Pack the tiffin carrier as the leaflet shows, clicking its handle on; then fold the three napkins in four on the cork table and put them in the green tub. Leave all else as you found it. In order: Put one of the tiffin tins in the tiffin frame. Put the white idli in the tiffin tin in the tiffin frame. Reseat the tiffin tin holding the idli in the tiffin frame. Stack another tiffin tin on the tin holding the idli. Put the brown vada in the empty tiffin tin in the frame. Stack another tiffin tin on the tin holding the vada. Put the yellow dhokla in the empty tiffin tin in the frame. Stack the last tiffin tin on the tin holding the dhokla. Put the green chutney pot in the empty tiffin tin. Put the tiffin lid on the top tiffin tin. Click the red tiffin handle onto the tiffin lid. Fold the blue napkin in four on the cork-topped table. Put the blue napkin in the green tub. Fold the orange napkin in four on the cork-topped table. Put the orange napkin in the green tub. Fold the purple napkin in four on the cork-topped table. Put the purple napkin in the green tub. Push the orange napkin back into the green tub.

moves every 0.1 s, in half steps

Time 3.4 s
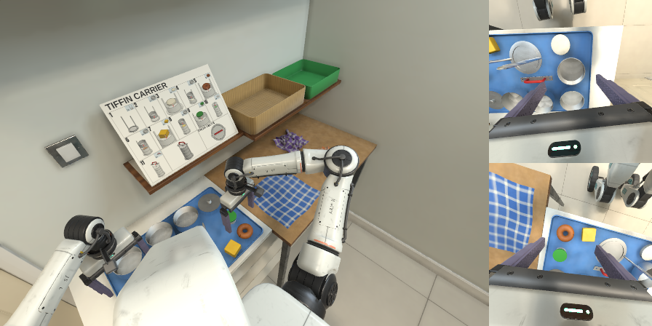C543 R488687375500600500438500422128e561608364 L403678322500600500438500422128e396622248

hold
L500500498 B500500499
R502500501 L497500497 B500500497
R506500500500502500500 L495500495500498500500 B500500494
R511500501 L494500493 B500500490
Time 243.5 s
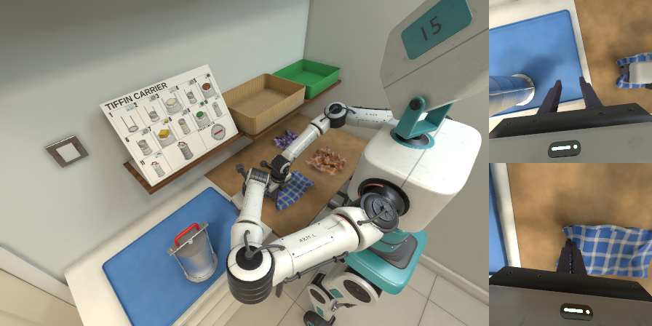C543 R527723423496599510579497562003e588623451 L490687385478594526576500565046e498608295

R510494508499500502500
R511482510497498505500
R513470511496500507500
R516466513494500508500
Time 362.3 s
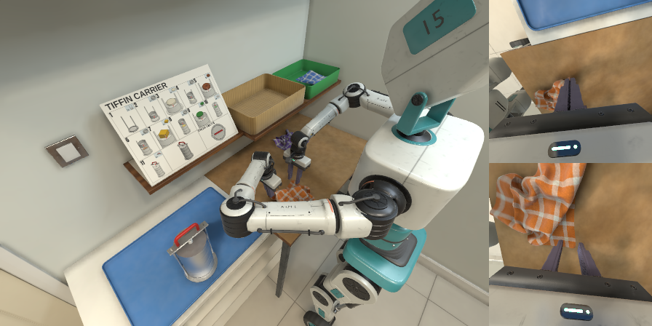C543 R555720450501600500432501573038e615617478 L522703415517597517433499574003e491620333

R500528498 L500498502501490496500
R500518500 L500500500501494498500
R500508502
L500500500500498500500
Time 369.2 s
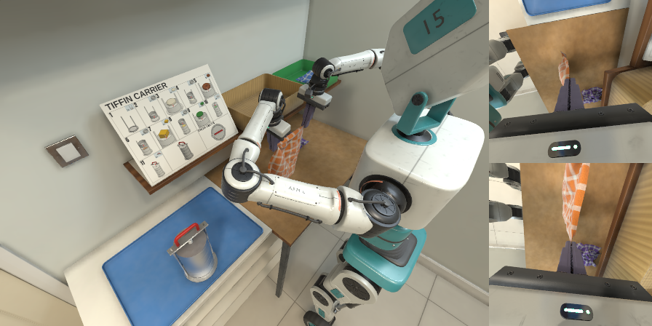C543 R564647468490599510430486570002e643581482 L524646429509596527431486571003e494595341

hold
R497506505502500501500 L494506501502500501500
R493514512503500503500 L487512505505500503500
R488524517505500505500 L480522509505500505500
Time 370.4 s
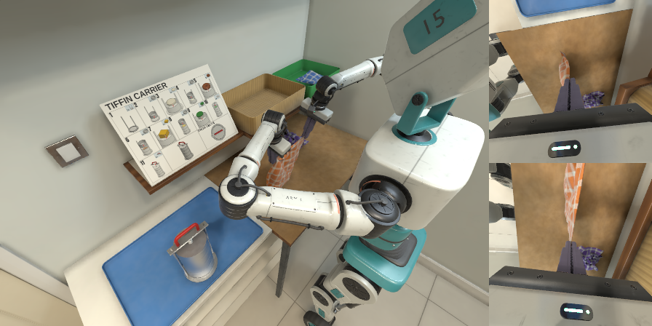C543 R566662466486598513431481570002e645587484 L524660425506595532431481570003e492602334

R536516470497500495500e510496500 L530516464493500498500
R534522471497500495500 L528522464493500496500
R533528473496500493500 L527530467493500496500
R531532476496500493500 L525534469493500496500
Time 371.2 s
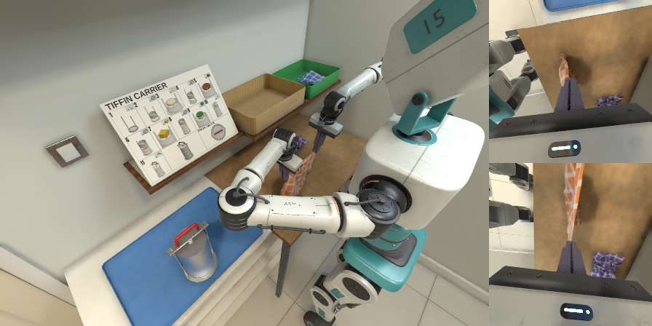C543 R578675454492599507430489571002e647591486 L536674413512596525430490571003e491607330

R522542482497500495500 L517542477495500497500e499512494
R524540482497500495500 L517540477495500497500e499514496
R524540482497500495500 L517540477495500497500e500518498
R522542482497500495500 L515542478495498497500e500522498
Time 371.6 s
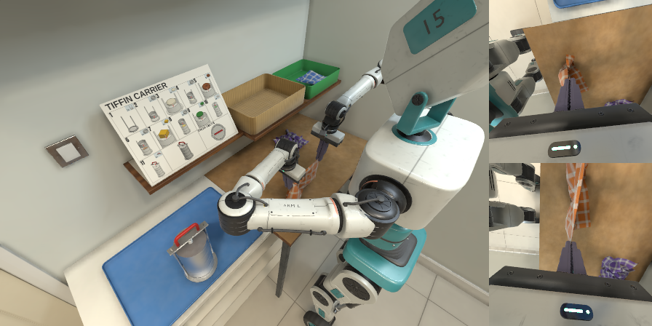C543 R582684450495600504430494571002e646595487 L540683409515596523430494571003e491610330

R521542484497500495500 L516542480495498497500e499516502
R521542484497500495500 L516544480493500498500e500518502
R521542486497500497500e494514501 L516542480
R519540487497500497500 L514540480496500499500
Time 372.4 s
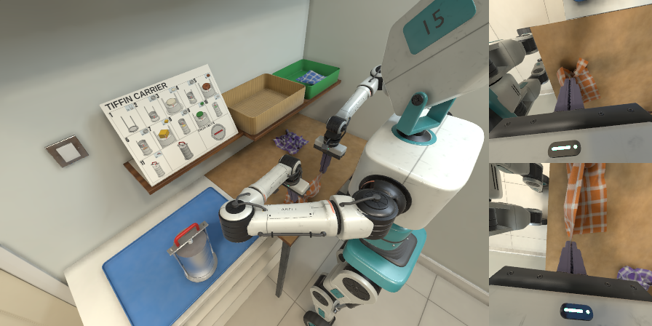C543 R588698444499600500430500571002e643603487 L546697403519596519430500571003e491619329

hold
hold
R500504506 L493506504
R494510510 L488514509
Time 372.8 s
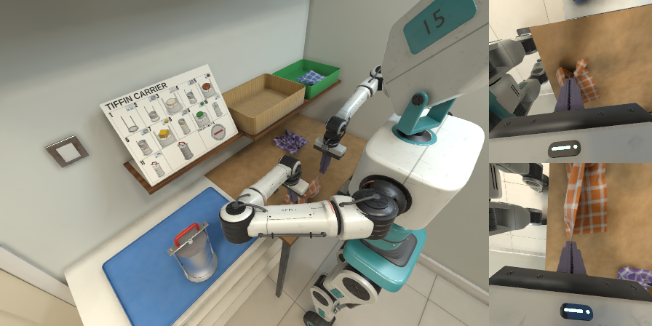C543 R587699444499600500430500571002e643603487 L545698404519596519430500571003e491620329

R489518515 L484522516
R484524520 L479528524
R481526521 L476532527
R479526522 L476534529
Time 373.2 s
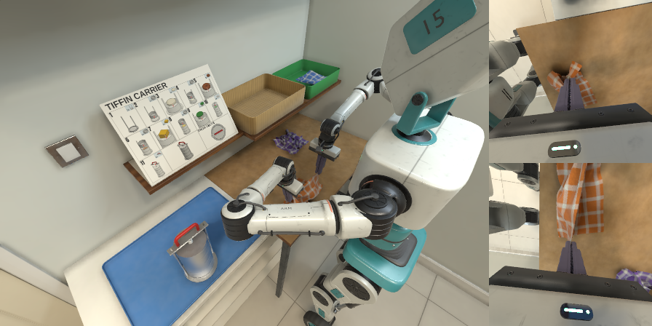C543 R584704448500600500430500571002e640606487 L541705409519596519430500571003e492623332

R477526524 L472532530
R477526524 L470530530
R475522525 L470528530
R475522525 L471528532
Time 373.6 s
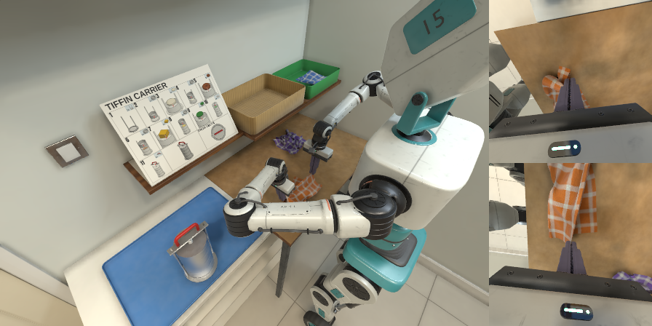C543 R578710454500600500430500571002e637609487 L535711416519597518430500571003e493626337

R475520525 L470528530
R475520525 L470528530e506508523
R475520525 L468526531e506508525
R475518525 L468524531e506508525
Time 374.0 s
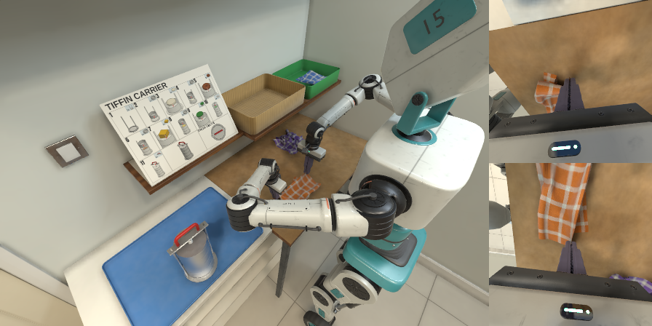C543 R573714459500600500430500571002e634612486 L528718423519597518430500571003e494628342

R475516525 L470520528
R479512522 L473516525
R485508516 L480512519
R490506511 L488508511
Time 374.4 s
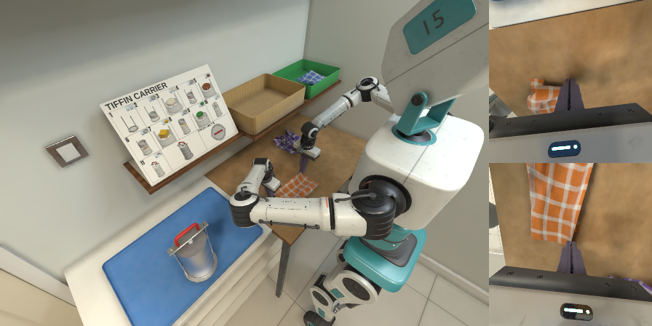C543 R568717463500600500430500571002e632614485 L523721428519596518430500571003e496630346

L493506504
hold
L500500500
hold
R500500502 L500500500498500500539
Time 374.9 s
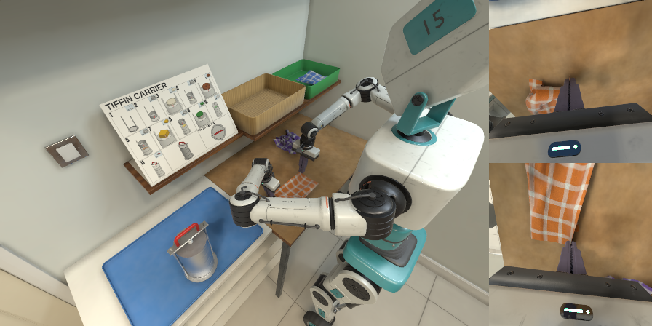C543 R568717464500600500430500571002e631615485 L523721428518596519430500571003e496631346

hold
hold
hold
hold
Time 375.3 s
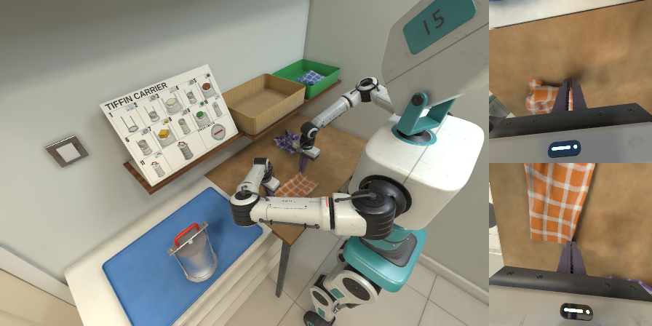C543 R568717464500600500430500571002e631615485 L523721428518597518430500571019e496631347

hold
hold
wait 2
L500496500
L500494500
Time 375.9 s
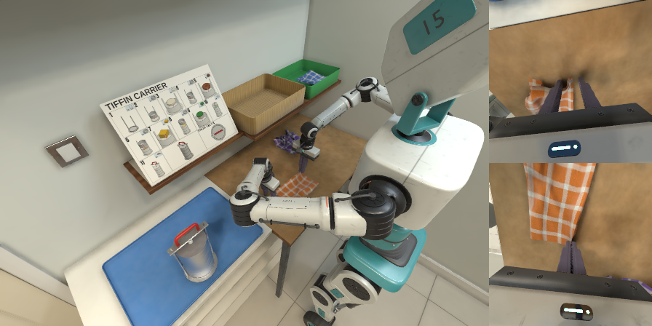C543 R568717464500600500430500571002e631615485 L523721428518597518430500571042e496630347

hold
hold
hold
L497482497
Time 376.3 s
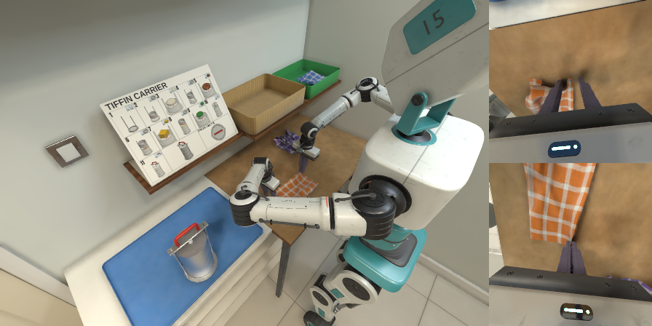C543 R568717464500600500430500571002e631615485 L523720428518597518430500571042e496630347

L494464493
L491454490500506502500
L491456488503514503500
L495470487503524505500
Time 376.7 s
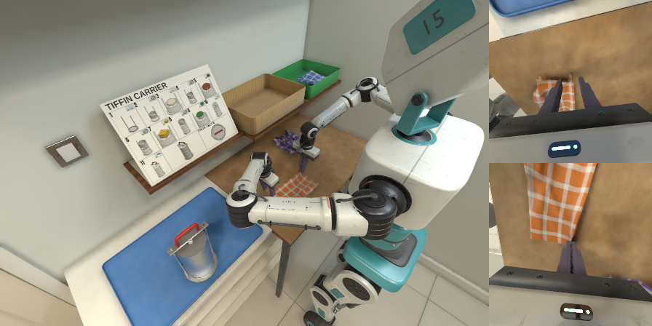C543 R568717464500600500430500571002e631615485 L521711426518597518435497576042e494626343

L499488486502530508500
L499498486502534510500
L499498488505534511500
L499496488505534511500
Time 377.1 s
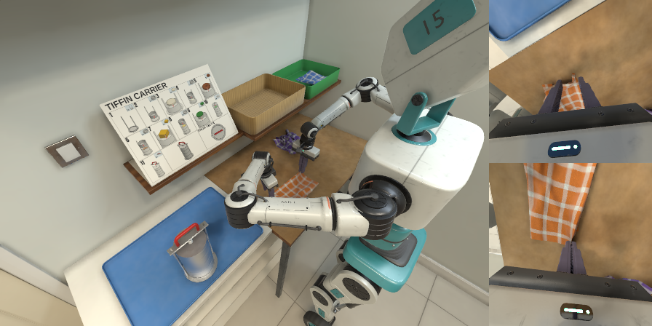C543 R568717464500600500430500571002e631615485 L521709423514597517457491590042e493624341

L499496488504534509500
L497498488504534509500
L499498488504534509500
L499496488504534509500
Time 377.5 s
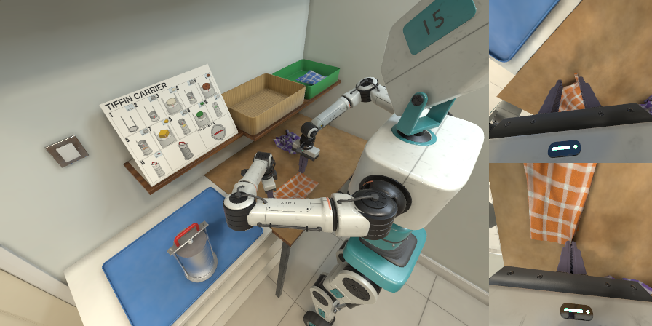C543 R568717464500600500430500571002e631615485 L521709420512598517484485598042e493623339

L499496488505534511497e499488494
L499498488503534512500e497484495
Re500498500 L499498488504534509500
L497496488504534509500
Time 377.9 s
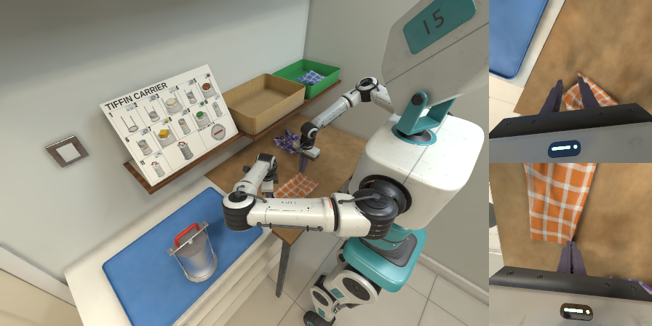C543 R568717464500600500430500571002e631615485 L520708418508598518511481598039e492620338

L497494488504534509500
L499498488502534510500
L500498490504534509500
L499496488505534511500
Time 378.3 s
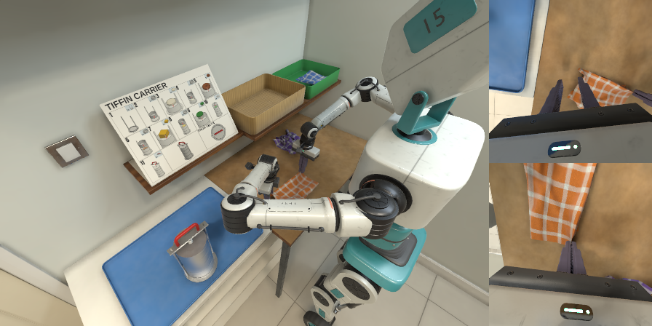C543 R568717464500600500430500571002e631614485 L520707415506598519538480590039e492619335

L499496488505534511500
L500496490504534509500
L500496490504534509500
L499496488504534509500
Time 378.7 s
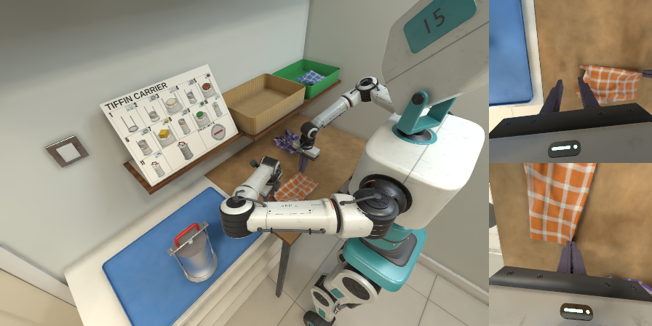C543 R568717464500600500430500571002e631614485 L520706412503598521562481576039e491618332

L500498490504532509500
L499500494501518506500
L500500500500506502500
hold
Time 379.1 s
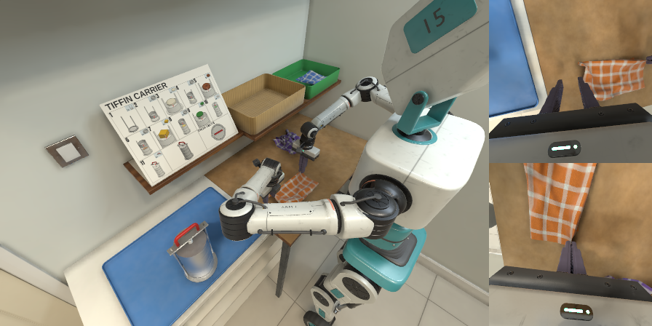C543 R568717464500600500430500571002e631614485 L520706411502597523572483567039e491617330

hold
L502500500504514501500
L503500497507528502500
L505500497509534504500
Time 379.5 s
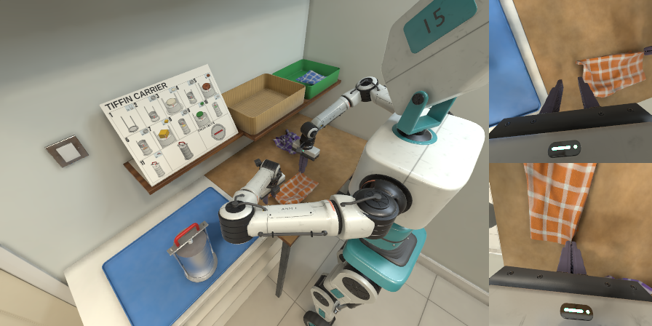C543 R568717464500600500430500571002e631614485 L520706411504597526581481556039e491618328

L506498499509536504500
L506500499509534504500
L506500499511534503500
L505500497511534503500
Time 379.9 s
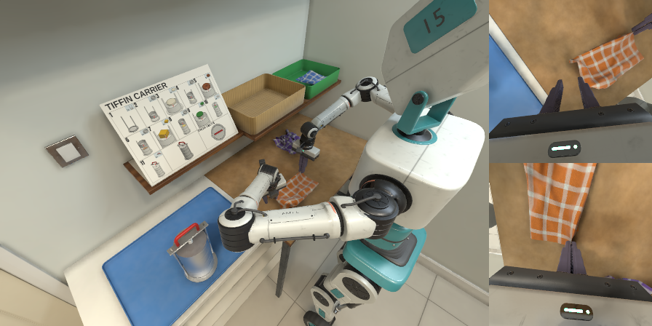C543 R568717464500600500430500571002e631614485 L521706411509594532593481530039e491618323

L505500497509534504500e500494484
L508500498509534504500
L508498498510534506500
L505498497510534506500
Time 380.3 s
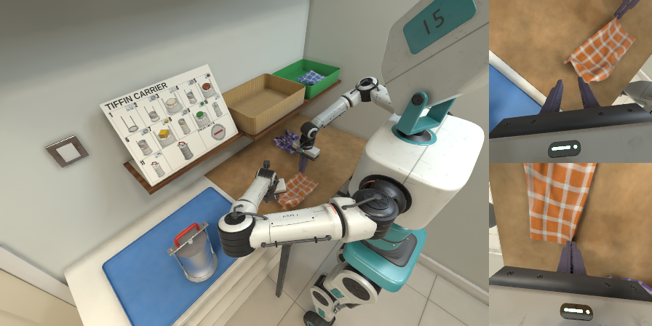C543 R568717464500600500430500571002e631614485 L523706410514592535599483504039e491617320

L505500497509534504500
L505500497509536504500
L505500497509536504500
L508500498509534504500
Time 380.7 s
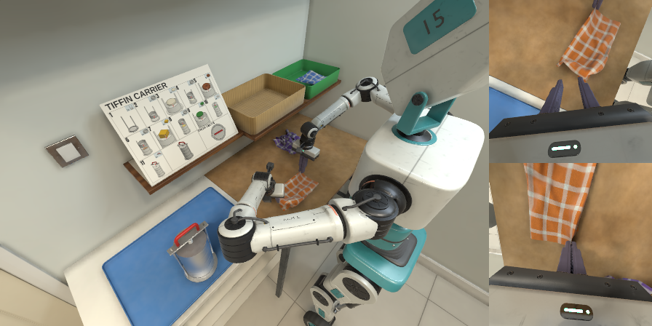C543 R568717464500600500430500571002e631614485 L524706410522590537596487476039e492618317

L507500496509534504500
L505500497509534504500
L505498497511534503500e501498496
L505498497512536505500
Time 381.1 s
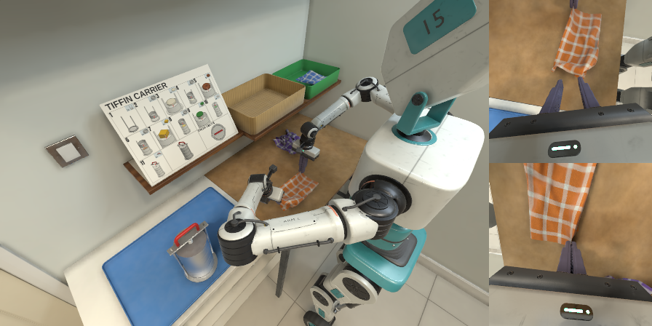C543 R568717464500600500430500571002e631614485 L526705409529588537587493451039e492618315

L505500495510534506500
L507500494507532504500
L505500497507528502500
L504500499507520502500
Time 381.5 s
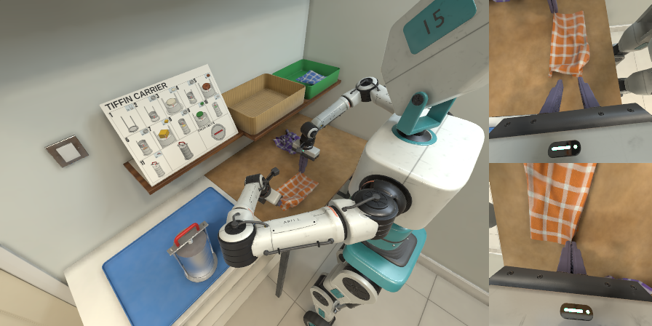C543 R568717464500600500430500571002e631614485 L527706408535587536573499432039e492619315

L504500499504512501500
L501500498502506500500
L500500500500502500500
L500500500
